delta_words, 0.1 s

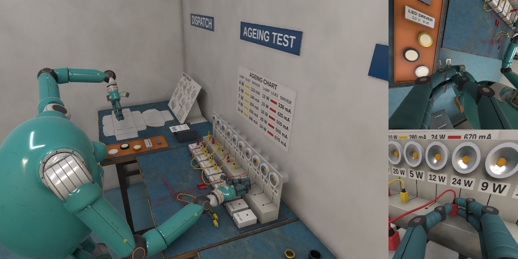R 196 736 942, 81 0 58, 58 -18 -80, 5, tips 0 -10 144, 12 11 145, -12 13 147. L -426 593 1351, 24 86 -45, 41 -51 -75, 0, tips 0 5 144, 12 -3 146, -12 -3 146. Base. Camera 824, -2 45 89, 100 3 0

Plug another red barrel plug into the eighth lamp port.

R down 11 near 1 tipleft 1 close 5t500510495i500493498m500488495 L right 0 open 1t500499500i500500499m500500499 B500500500
